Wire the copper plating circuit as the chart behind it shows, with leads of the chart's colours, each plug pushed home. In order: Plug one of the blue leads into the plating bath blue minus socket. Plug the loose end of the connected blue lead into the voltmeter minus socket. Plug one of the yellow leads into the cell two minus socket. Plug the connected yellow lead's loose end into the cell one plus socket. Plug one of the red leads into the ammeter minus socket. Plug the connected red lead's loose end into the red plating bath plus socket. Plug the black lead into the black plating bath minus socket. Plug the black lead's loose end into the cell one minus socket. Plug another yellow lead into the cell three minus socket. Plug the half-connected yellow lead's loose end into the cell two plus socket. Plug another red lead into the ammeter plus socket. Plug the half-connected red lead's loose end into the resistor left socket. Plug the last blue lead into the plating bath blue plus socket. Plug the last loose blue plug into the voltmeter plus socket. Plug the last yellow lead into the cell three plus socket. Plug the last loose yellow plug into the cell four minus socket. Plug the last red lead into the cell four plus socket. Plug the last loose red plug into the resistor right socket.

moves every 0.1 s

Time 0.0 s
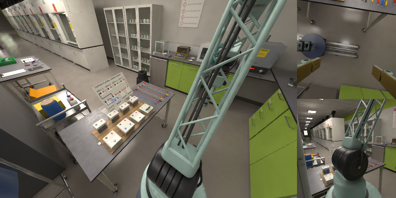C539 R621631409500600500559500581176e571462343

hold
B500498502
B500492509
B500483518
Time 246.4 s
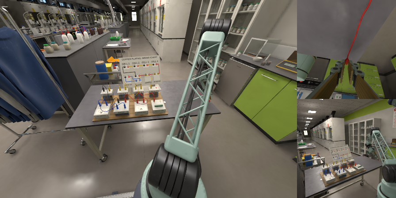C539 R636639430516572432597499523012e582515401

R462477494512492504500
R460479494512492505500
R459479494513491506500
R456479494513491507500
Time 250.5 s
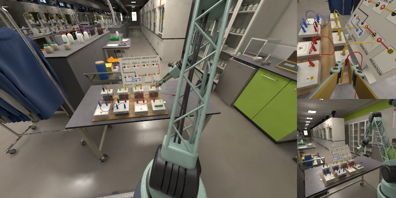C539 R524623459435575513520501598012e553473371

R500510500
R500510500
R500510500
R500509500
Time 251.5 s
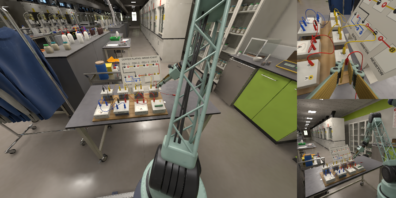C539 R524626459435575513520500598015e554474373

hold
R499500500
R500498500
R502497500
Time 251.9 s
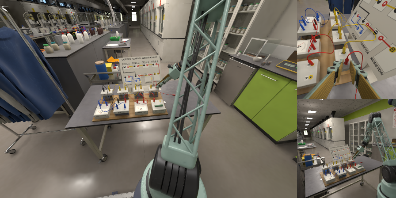C539 R524626459436576513520500598026e553474373

R506493499499500499500
R510486498499500497500
R513477497499500494500
R515467497497501488500
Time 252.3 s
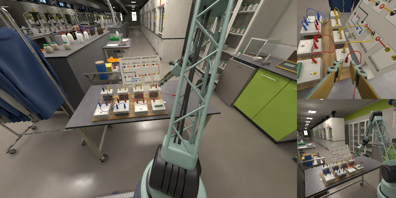C539 R528620458439578513520500598026e552470368

R517460498496501481500
R519465499494500475500
R523473502493500472500
R528490506493501471500
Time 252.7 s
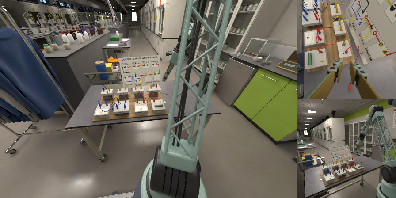C539 R538605458471595506522501598026e541461356

R533506507493501470500
R535521509493501470500
R535531509493500470500
R535538509494500469500
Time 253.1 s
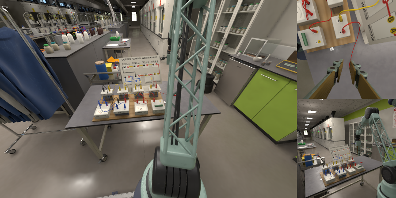C539 R552614461511599496523501597026e533465364

R534542510494500469500
R531542509494500470500
R525542507495500475500
R517541504497500482500
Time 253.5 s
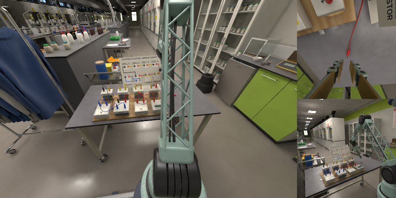C539 R564632464544589488524501597026e525478383

R509536501499500489500
R503530500
R500520500
R500512500
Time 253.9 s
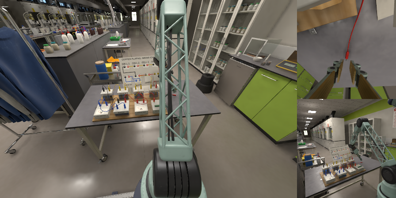C539 R566643465550585487524500597026e523486392

R500506500
hold
hold
hold
R500504499
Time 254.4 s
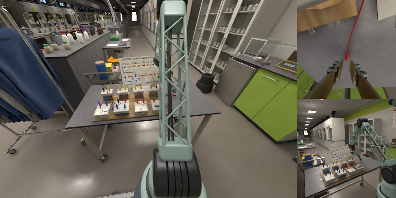C539 R566644465550586488524500597026e523487392

R500508499500500501500
R500513499
R500516499500501501500
R499517500500501501500
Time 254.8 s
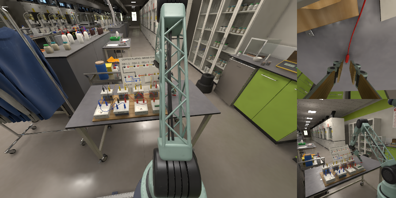C539 R566648464549586488524500597026e523489395

R500514500
R500509500500500501500
R500506500
hold
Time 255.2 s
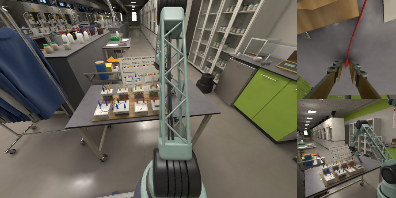C539 R566653464548587487525501597026e524492397

hold
hold
R500500500501500500474
hold
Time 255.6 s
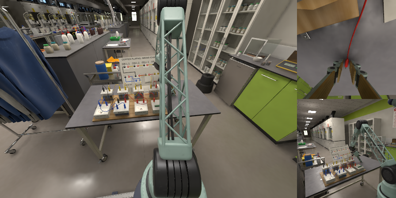C539 R566653464548587487525500597026e524491397

R500500500500500500500
R500500500
hold
hold
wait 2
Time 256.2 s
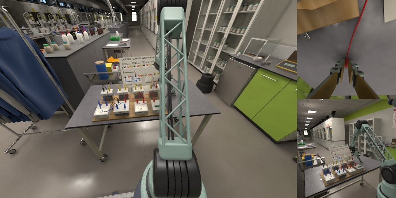C539 R566653464548587487525500597012e524491397

R499496500
R498490499
R495481498500500501500
R493475495501500503500
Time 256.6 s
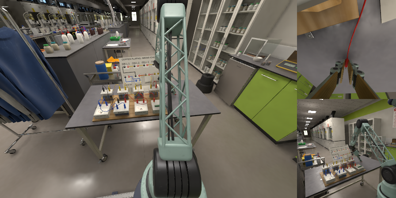C539 R564648463548587488525500597012e523489394

R490471487502500508500
R488471476503500514500
R487476466504500520500
R486482459505500525500
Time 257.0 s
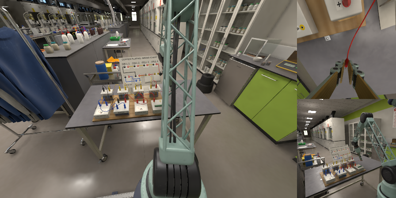C539 R559637452530595494524499597012e527474378

R487486458505499527500
R488487461505500526500
R489489463504500525500
R489489463503500524500
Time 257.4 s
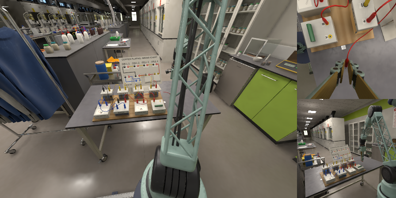C539 R554632436496600502523499597012e538461357

R489489464504499524500
R488489464504499524500
R487489464504499525500
R484489466505499527500
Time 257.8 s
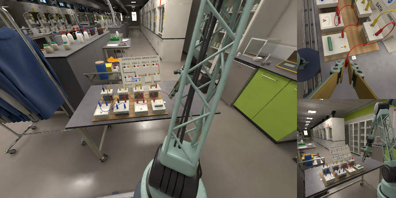C539 R548627420464593510522499597012e549457345

R482489469505499530500
R476489483506498533500
R472491501506498534500
R472498517506498531500
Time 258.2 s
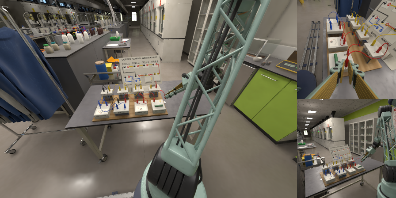C539 R538623415429568515521500598012e564462348

R476506523505499526500
R484514519504500518500
R492519511503501510500
R497517504
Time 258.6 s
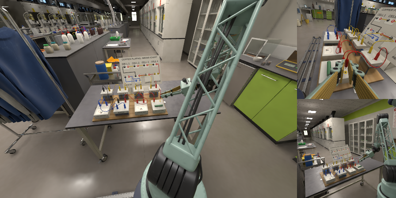C539 R532629422415550517520500598012e577477366

R499513501501501501500
R500506500
hold
hold
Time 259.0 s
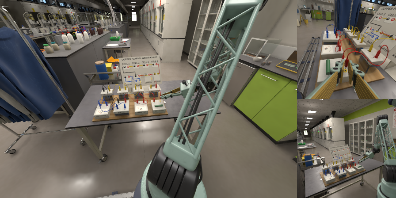C539 R532631422415550518520499598012e579480368

R500502500499500500500
R500504500
R501507500499500501500
R501508500
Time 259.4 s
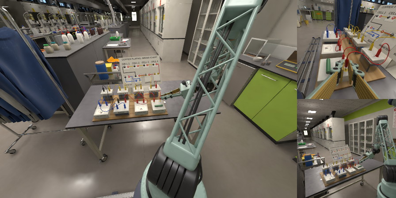C539 R532633422415550517520501598012e580481370

R500509501
R500509500
R500509500
R500509500
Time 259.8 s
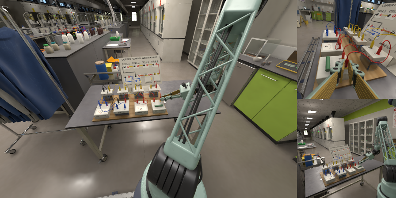C539 R532637422415549518520501598012e582484372

R500510500
R500509500
R500510500
R499509500
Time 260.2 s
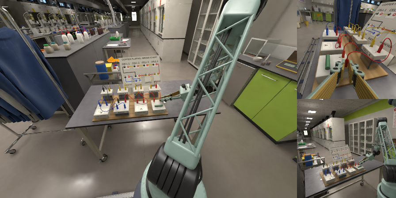C539 R532639422414548518520501598012e584487375

hold
hold
R500503500
R500500500499500497513
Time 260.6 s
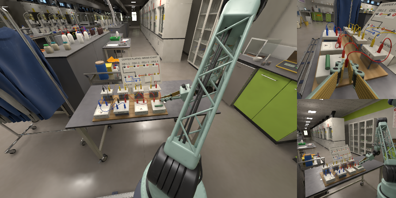C539 R532639422414548518520501598012e584487374

R500499500
hold
hold
hold
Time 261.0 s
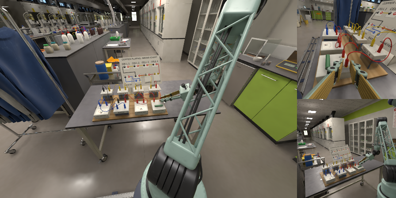C539 R532639422415550517520501598026e583486374

R503498499
R507495498
R512489497499501499500
R515483497499501496500
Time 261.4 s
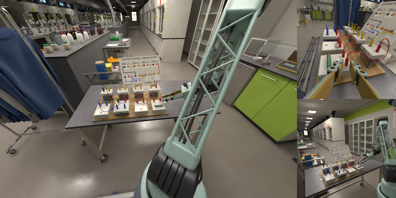C539 R536635421416551518521501598026e583484371

R515475497498502492500
R513469497497504488500
R510466498496505486500
R508466499496505485500
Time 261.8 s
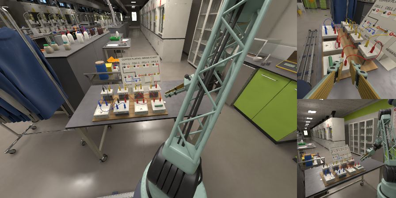C539 R541622420427565520528501596026e572468355

R506467500495505485500
R505466499495506484500
R510465502493506482500
R515463505492507479500
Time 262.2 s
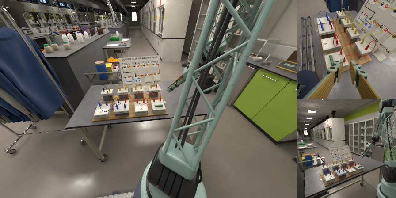C539 R544609420443580520535501594026e554453335

R523468512491508478500
R530474517490508477500
R537482524489508478500
R541486526488508478500
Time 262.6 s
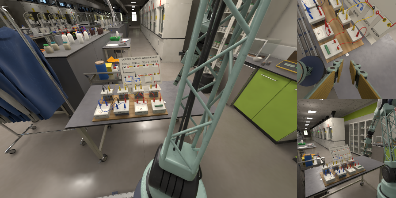C539 R558596428477597511548502588026e542449327

R544489527488509478500
R541492526488508479500
R535492522490507481500
R526495516492505486500
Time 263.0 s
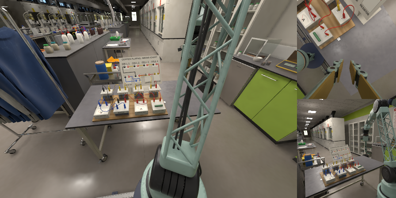C539 R574592438504600496558501582026e541453339

R516498509495503491500
R507501504498501495500
hold
hold
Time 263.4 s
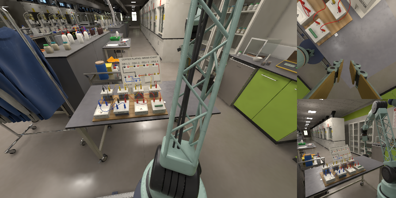C539 R577592440509599493559500581026e540455344

hold
hold
hold
hold
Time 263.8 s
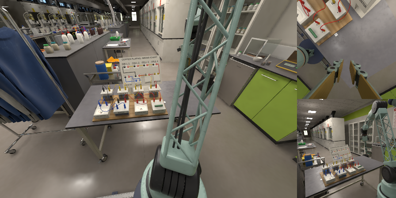C539 R577592439510599493559500581026e540455344

hold
hold
hold
hold
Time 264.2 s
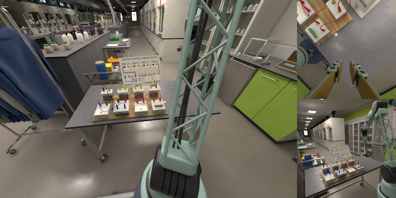C539 R577592439510599493559500581026e540455344

done
